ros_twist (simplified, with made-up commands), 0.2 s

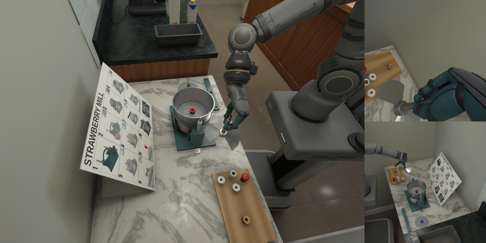R 427 163 267, 26 14 -96, -22 97 9, 3, tips 13 30 104, 21 44 105, 5 47 105. Base. Camera 566 455 666, -2 -60 -80, -100 0 3

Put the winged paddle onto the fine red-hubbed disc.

twist: {linear: {x: 0.090, y: -0.205, z: 0.074}, angular: {x: -0.04, y: 0.02, z: -0.39}}
gripper: {position: 0.000}
thumb: {thumb_x: 0.000, thumb_y: 0.000, thumb_z: 0.000}
index: {index_x: 0.000, index_y: 0.000, index_z: 0.000}
middle: {middle_x: 0.000, middle_y: 0.000, middle_z: 0.000}
cmd_vel: {linear: {x: 0.000, y: 0.000}, angular: {z: 0.00}}
